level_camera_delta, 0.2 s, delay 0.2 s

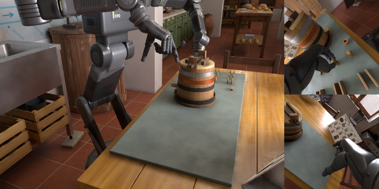R 58 223 795, 1 100 0, 98 -1 -21, 72, tips 15 -12 123, 15 106 124, 6 44 74, -10 40 66, -21 39 60. L 275 464 1266, 0 100 0, 41 0 91, 6, tips 15 -37 124, 24 -58 125, 7 -56 125, -10 -40 61, -21 -40 55. Base. Camera 1315, -1 41 91, 100 2 0

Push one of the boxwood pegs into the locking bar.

R500500500500500500499t500500500i500500500m500500500r500500500l500500500 L500483500500500500494t501490497i499506498m500504498r500499497l500499498 B500500500
